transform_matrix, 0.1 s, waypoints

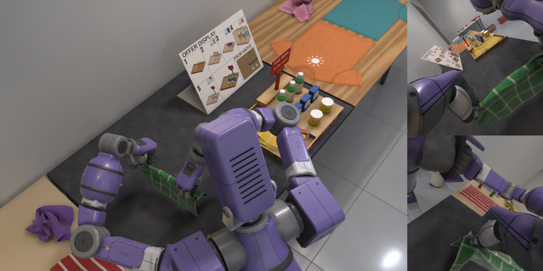R 347 71 143, 0 0 -100, -35 94 0, 0, tips 15 44 125, 21 57 125, 2 51 127, -13 48 122. L 535 141 143, 0 0 -100, -35 94 -1, 0, tips 16 -30 123, 20 -44 123, 4 -42 123, -12 -47 121. Base. Camera -279 325 1256, 57 -28 -77, -48 -88 -3
right matrix: -0.937 -0.348 -0.001 0.347 -0.348 0.937 -0.001 0.071 0.002 0.000 -1.000 0.143; gripper: 0.000; thumb: 0.015 0.044 0.125; index: 0.021 0.057 0.125; middle: 0.002 0.051 0.127; ring: -0.013 0.048 0.122
left matrix: -0.937 -0.349 0.003 0.535 -0.349 0.937 -0.004 0.141 -0.002 -0.005 -1.000 0.143; gripper: 0.000; thumb: 0.016 -0.030 0.123; index: 0.020 -0.044 0.123; middle: 0.004 -0.042 0.123; ring: -0.012 -0.047 0.121
base: 0.000 0.000 0.000

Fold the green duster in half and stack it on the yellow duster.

right matrix: -0.938 -0.346 -0.003 0.347 -0.346 0.938 0.005 0.071 0.001 0.006 -1.000 0.143; gripper: 0.001; thumb: 0.018 0.067 0.114; index: 0.020 0.047 0.121; middle: 0.004 0.040 0.122; ring: -0.013 0.048 0.121
left matrix: -0.937 -0.348 0.003 0.535 -0.348 0.937 -0.004 0.141 -0.002 -0.005 -1.000 0.143; thumb: 0.017 -0.048 0.118; index: 0.019 -0.034 0.118; middle: 0.004 -0.040 0.122
base: 0.000 -0.010 0.000
